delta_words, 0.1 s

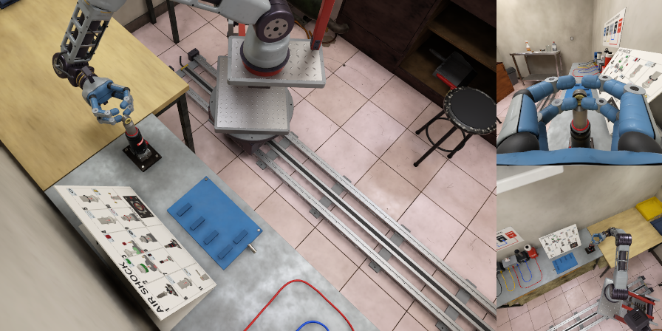R -302 869 562, 72 -2 -69, -69 0 -72, 7, tips 18 -12 130, 18 11 131, -18 10 129, -18 -11 130. Base. Camera 1907, 5 90 43, 100 -6 0

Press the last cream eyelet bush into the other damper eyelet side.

R right 8 near 7 open 1t500500500i500501500m500503501r500499501 B500500500
